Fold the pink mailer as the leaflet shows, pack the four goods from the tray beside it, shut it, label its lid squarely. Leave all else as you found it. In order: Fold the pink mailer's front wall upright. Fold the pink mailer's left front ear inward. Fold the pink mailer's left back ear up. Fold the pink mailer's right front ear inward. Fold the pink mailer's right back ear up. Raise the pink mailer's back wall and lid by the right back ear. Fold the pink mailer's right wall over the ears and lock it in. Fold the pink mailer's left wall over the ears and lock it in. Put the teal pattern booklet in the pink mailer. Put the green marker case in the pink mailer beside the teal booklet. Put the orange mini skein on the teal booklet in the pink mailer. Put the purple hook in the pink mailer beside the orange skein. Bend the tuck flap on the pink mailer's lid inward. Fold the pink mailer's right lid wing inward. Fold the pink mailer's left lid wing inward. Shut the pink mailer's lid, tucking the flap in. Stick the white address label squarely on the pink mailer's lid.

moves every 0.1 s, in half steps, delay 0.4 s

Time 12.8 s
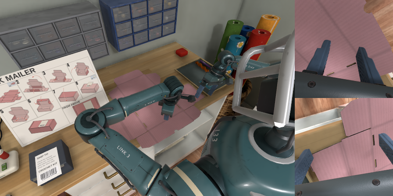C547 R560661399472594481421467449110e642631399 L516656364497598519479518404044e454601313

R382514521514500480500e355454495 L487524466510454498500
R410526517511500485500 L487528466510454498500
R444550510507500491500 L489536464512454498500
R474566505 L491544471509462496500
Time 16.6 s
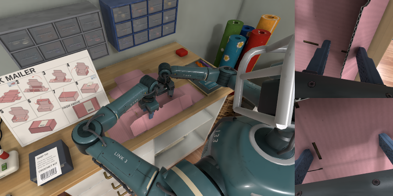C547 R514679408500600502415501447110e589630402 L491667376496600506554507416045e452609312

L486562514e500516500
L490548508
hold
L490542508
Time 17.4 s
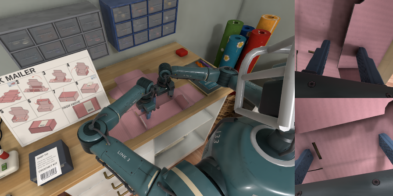C547 R514679408499600502415501447110e589630402 L490673379498600504554505416045e453612313

L532458449
L531478452
L527496453
L517512453499500498488
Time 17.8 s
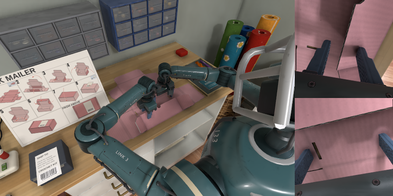C547 R514679408500600502415501447110e589630402 L492666374496600506554507416044e451608311

L488524456497500497500
L458530456494500496500
L430536451492500496500
L418542445492500495500
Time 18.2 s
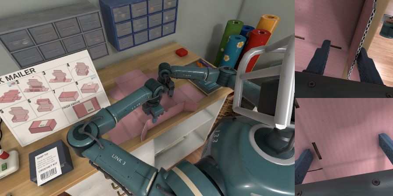C547 R514679408500600502415501447110e589630402 L498664364495600507554508416043e449606306

L425538453492500495500
L446528469
L474516486497500499500
L490506495
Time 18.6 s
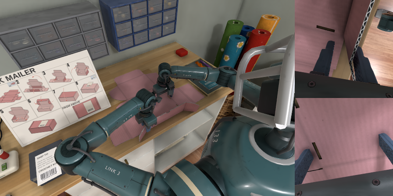C547 R514679408500600502415501447110e589630402 L486671353498600502554503416032e442611292

hold
hold
L500502504
hold
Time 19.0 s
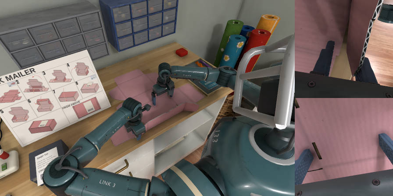C547 R514679408500600502415501447110e589630402 L479674348500600500554500416032e440612285

L500504504
L500504504
L500504504
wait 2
L484502525499508498500e503494514
L473502547497518499500
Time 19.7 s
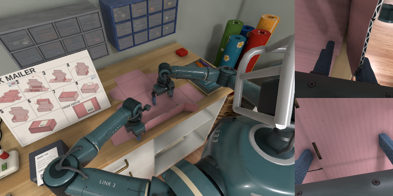C547 R514679408500600502415501447110e589630402 L479674348500600500554500416032e440613285

L474504563498536501500
L485506570500554500500
L500502573500564500500
L514502572500564500500
L531502565500564500500
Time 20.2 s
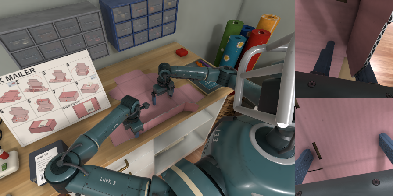C547 R514679408500600502415501447110e589630402 L476674354500600499546499411032e441612291

L543502559500564500500
L554502546500564500500
L560502535499562498500
L565502520499562498500
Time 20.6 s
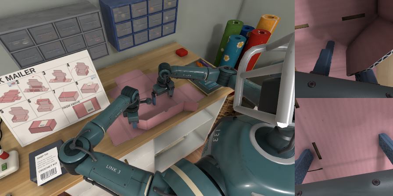C547 R514679408500600502415501447110e589630402 L477675369500600499503499400032e447613303

L569502506500562500500
L567502490500560500500
L559502480499554498500e509494514
L547502476499544498500e503490503
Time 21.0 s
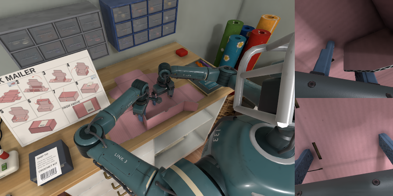C547 R514679408500600502415501447110e589630402 L489674377500600499458499409032e453613314

L534502477499532498500e500494500
L518502485499518498500
hold
hold
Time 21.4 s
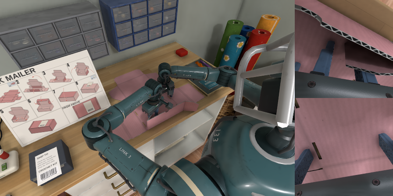C547 R514679408500600502415501447110e589630402 L502674374500600500425500434032e455612317

hold
hold
L495504504
L475504518
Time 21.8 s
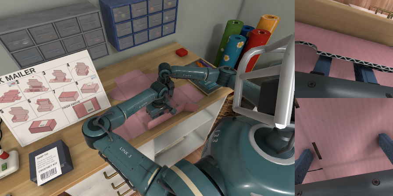C547 R514679408500600501416501446110e589630402 L506674371500600501418500443032e455612317

L450504532498498501512
L425502528
L413500513
L419490496500504500500
L431482487500508500500
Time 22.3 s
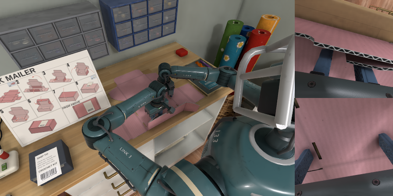C547 R514679408500600501416501446110e589630402 L501674374500600500418500443036e455612316

L441484509500508500500
L441492541
L421500564501502497500
L401504567502500495500
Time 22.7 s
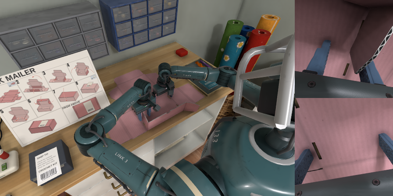C547 R514679408500600501416501446110e589630402 L485672374500600500416500445044e450611309

L393506557505500492500
L400510546505500492500
L430526530
L464542518502500499500
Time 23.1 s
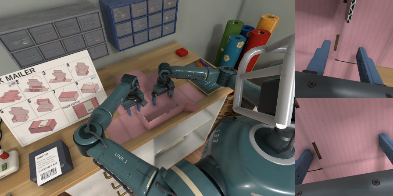C547 R514679408500600501416501446110e589630402 L469671385502600501415502447044e451612312

L486544509
L495536504
L499520503
hold
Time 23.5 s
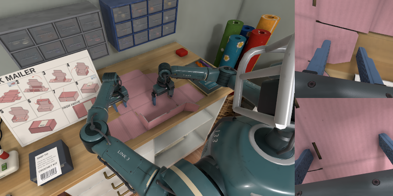C547 R514679408500600501416501446110e589630402 L455675391507600503415507447044e454616315

L499520503499500498500
hold
L501518504
L509512507
L519508510501498497500
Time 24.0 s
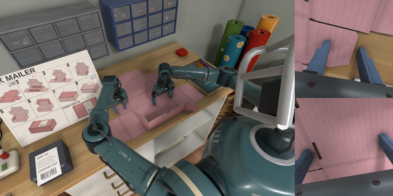C547 R514679408500600502416501446110e589630402 L454678391506600504415507447044e454617315

L521506511
L516504509
L511498507499500498500
L514490508
L516476509
L519462512
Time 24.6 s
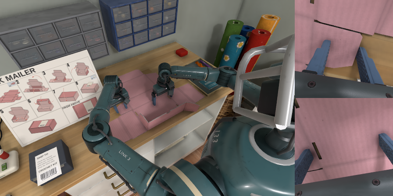C547 R514679408500600502416501446110e589630402 L456677392506600504416507446045e454617316

L531452520
L542446527
L554452535
L559468538
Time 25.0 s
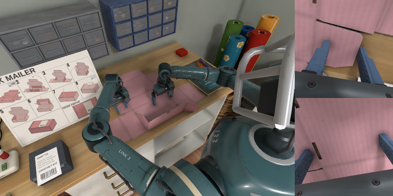C547 R514679408500600501416501446110e589630402 L456674392505600504416506446045e455614316

L559498538
L556526537
L560546540
L562562541
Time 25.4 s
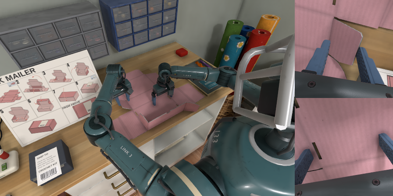C547 R514679408500600502416501446110e589630402 L463662396505600504416506446045e459609321

L551582534
L533594524
L510590509
L513548512
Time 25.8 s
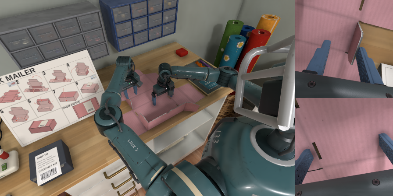C547 R514679408499600502416501446110e589630402 L475659404505600505416507447043e467609329

L507524508
L502512506
L501510504
L500506504
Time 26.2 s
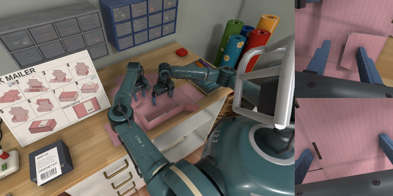C547 R514679408500600501416501446110e589630402 L482674408506600503416507446044e472616332

L496490501
L488468496
L471452485
L457452476
L446464471
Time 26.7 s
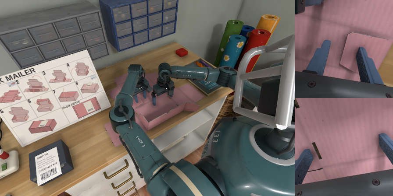C547 R514679408500600502416501446110e589630402 L482675408506600503416507446044e472616332

R502530499496500500460 L448474470
R502504499496500500460 L460468479
R502468499496500501460 L474456486500500500517
R502420499499500503461 L495452491
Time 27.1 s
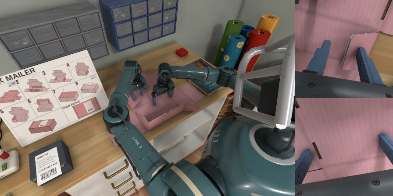C547 R514679408500600501416501446110e589630402 L476666404507600504416508446044e465611327

R503386497501504502500 L512454487
R513404484500522500500e509434512 L543478471497500503500e488478485
R522438474499544498500e524436512 L567502456496500508500
R532468467497560499500 L588514444497500510500
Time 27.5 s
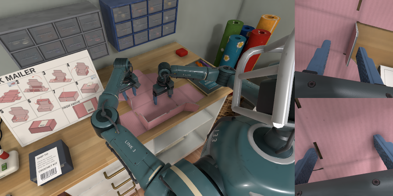C547 R514675408500600500416500446085e589627403 L468658400507600504416508446048e461607323

R535484461498566501500 L591520440499500509500
R537490461500570500500e534480511 L570540452
R535492461499570498500e531478508 L543564471499500503500
R535494461497572499500e530486506 L518582487
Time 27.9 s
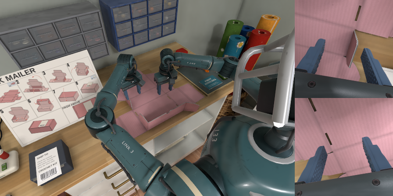C547 R518657405500600500406500466060e593615405 L479654393503600503416504447061e457604319

R535496461497570499500 L507586495498500501500
R537492461500572500500 L502576499
R537492461500570500500 L500560500
R537494461499570498500 L500544500
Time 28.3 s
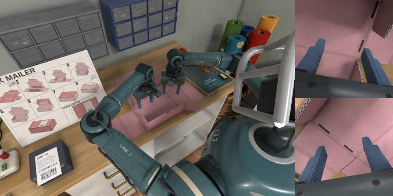C547 R525655396500600500401500515060e600612406 L491663384499600503416500446061e456608318

R533502464499566498500 L500534500
R527526475497552499500 L500534500
R521554492498534501490
R521568509498518501500
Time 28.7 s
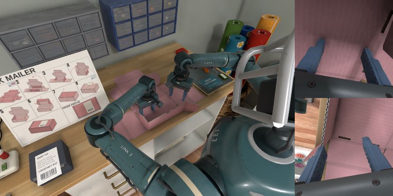C547 R533653388500600500421499561060e605611407 L492677384499600502416500446060e456614318

R527570526499506498473
R548564548
R569556564
R568544562
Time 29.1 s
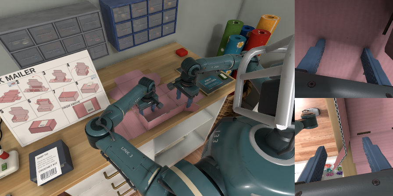C547 R538659383499600500445500584055e610616407 L492677384499600503416501446060e456614318

R553534551
R528518528500500500500
R509508512
hold
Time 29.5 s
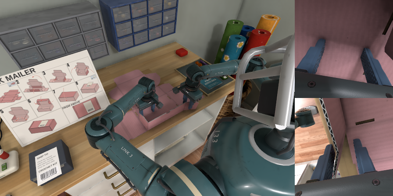C547 R550672393500600500446500584032e626621406 L492677384499600503416501446061e456614318

hold
hold
hold
R494502507
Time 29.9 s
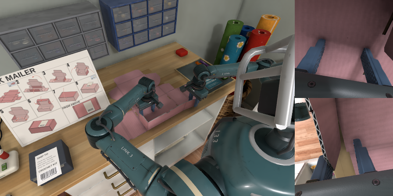C547 R556675397500600500446500584032e631622405 L492677384499600503416501446061e456614318

hold
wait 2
R483502523500490500500
R466502540500478500500
R450502544500460500500
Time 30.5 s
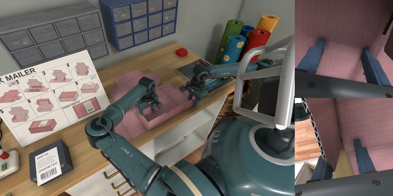C547 R555675397500600500446500584032e630622405 L492677384499600503416501446061e456614318

R442504539500446500500
R435504526500438500500
R430502513500436500500
R430502496500436500500e432494502
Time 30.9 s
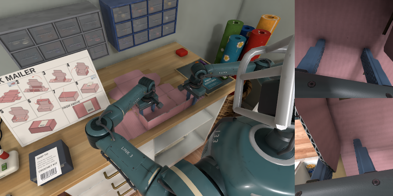C547 R551675402500600500438500578032e625622406 L492677384499600503416501446061e456614318

R434502484500438500500e435494499
R439502469500438500500e441494496
R446502458500438500500
R458504450498440501500
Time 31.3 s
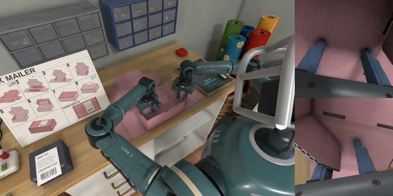C547 R538675406500600500410500543032e611621407 L492677384499600503416501446061e456614318

R468504444498440501500
R484504440500442500500
R495502442500448500500
R503502452498458501500
